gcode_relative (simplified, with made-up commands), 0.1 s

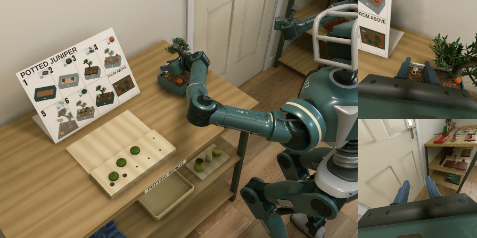R 516 -390 949, 58 -76 -30, -78 -62 4, 42. L 660 245 932, 83 10 -54, 12 -99 0, 35. Base. Camera -286 1052 1957, 49 -46 -74, -68 -73 0

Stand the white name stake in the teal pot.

T2 G91 G1 X-0.3 Y0.5 Z-5.0 A0.0 B0.0 C0.0 S32.1
